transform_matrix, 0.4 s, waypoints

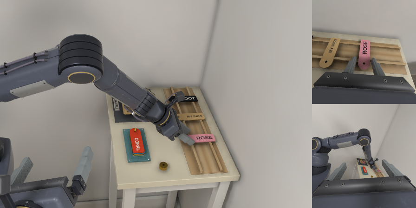R 371 -82 343, 5 100 -7, 92 -1 39, 110. L 659 380 25, 72 18 -67, 24 -97 0, 46. Base. Camera 525 -519 825, 1 80 -61, 99 6 10
right matrix: -0.383 0.923 0.045 0.371 0.081 -0.015 0.997 -0.082 0.920 0.386 -0.069 0.343; gripper: 0.110
left matrix: 0.647 0.240 0.724 0.659 0.163 -0.971 0.177 0.380 0.745 0.003 -0.667 0.025; gripper: 0.046
base: 0.000 0.000 0.000

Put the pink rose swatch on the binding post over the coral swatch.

right matrix: -0.383 0.922 0.045 0.371 0.081 -0.015 0.997 -0.082 0.920 0.386 -0.069 0.343
left matrix: 0.647 0.240 0.724 0.659 0.162 -0.971 0.177 0.378 0.745 0.003 -0.667 0.025
